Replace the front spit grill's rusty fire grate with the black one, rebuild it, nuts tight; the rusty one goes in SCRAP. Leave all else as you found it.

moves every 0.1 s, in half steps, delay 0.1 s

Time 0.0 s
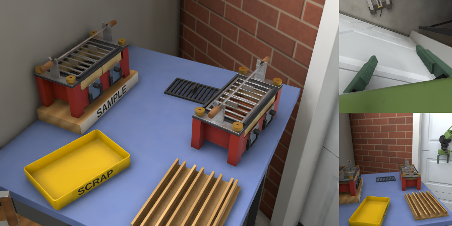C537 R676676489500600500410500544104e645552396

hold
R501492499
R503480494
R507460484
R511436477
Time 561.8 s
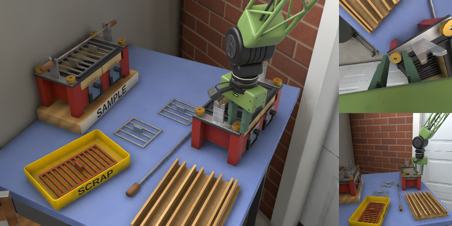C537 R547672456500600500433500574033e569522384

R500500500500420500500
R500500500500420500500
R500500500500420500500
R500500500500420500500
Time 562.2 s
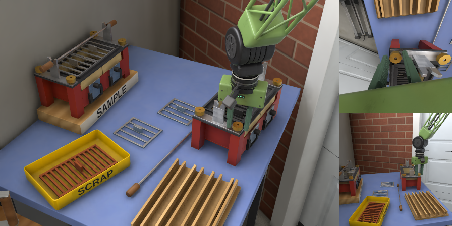C537 R547672456500600500402500522033e569522384

R500500500500418500500
R500500500500418500500
R500500500500420500500
R500500500500420500500
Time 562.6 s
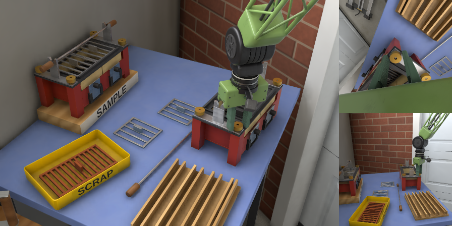C537 R547672456500600500408500461033e569522384

R500500500500420500500
R500500500500420500500
R500500500500420500500
R500500500500420500500
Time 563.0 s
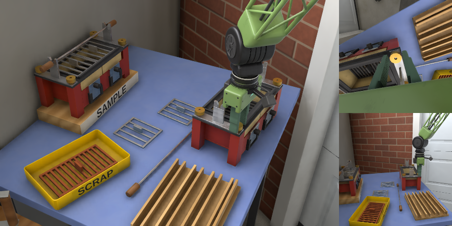C537 R547672456500600500447500415033e569522384

R500500500500420500500
R500500500500420500500
R500500500500418500500
R500500500500418500500
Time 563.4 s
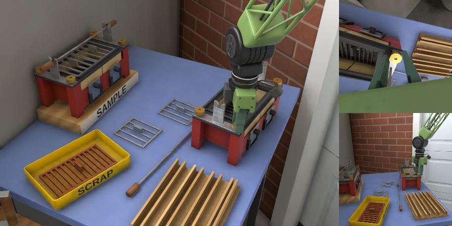C537 R547672456500600500506500400033e569522384

R500500500500420500500
R500500500500420500500
R500500500500420500500
R500500500500420500500
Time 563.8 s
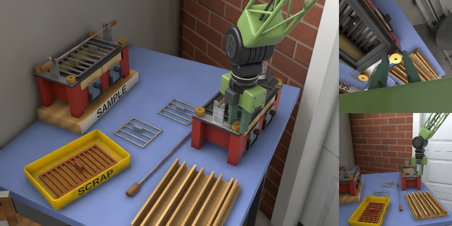C537 R547672456500600500563500423033e569522384

R500500500500420500500
R500500500500420500500
R500500500500420500500
R500500500500426500500
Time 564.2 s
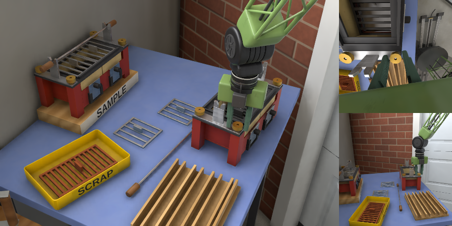C537 R547672456500600500596500473033e569522384

R500500500500456500500
hold
hold
R500500500500500500467
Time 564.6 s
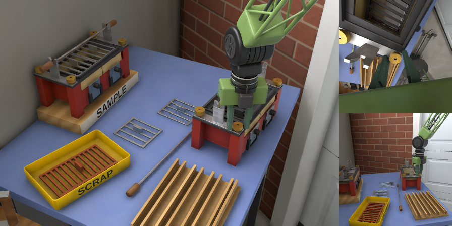C537 R547672456500600500600500508033e569522384

hold
hold
hold
hold
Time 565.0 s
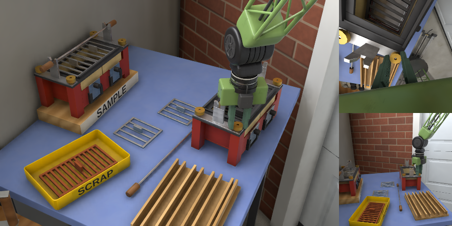C537 R547672456500600500600500508025e569522384

hold
R501500499500508500500
R501500499500538500500
R501500499500568500500
